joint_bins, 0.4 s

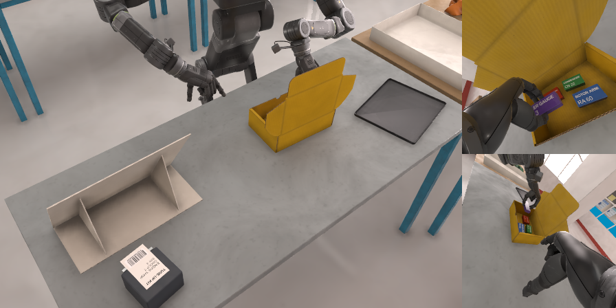R joints 37 80 -45 100 122 -56 -63, 402 -344 192, 7 16 -98, 41 89 18, 72, tips 15 -12 123, 16 106 124, 6 44 74, -10 40 67, -21 39 60. L joints 44 15 -62 106 15 -103 71, 438 21 120, -7 0 -100, -98 -17 7, 27, tips 16 -24 124, 24 -66 125, 7 -67 125, -10 -43 56, -22 -41 51. Torso joints 393. Base. Camera 1461 -743 1117, -62 29 -73, 41 91 1

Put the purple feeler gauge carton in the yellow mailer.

128 128 128 128 128 128 128 189 128 128 128 128 128 128 128 128 128 128 128 128 128 128 128 112 126 115 102 111 163 133 33 128 128 128 128 128 128 128 128 128 128 128 128 128 128 128 128 128 128 128
